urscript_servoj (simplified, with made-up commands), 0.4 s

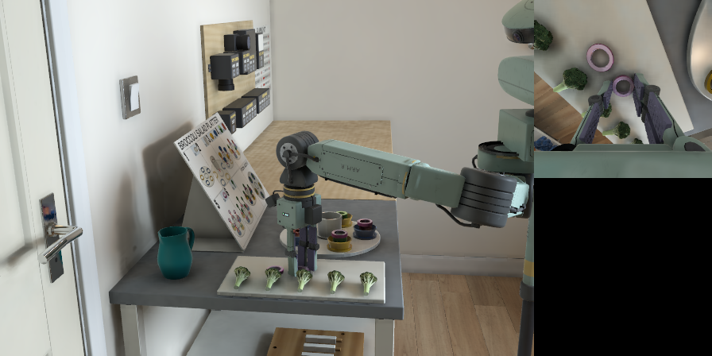R joints -73 103 80 100 75 97 8, 690 173 30, 0 0 -100, -61 -79 0, 34. Torso joints 533. Base. Camera 647 1368 545, 9 -96 -26, -100 -8 -3
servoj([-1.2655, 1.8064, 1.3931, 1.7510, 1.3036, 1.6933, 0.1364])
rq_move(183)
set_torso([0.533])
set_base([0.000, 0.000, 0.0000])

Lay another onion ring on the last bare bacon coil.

servoj([-1.2624, 1.8231, 1.3761, 1.7390, 1.2853, 1.7091, 0.1381])
rq_move(190)
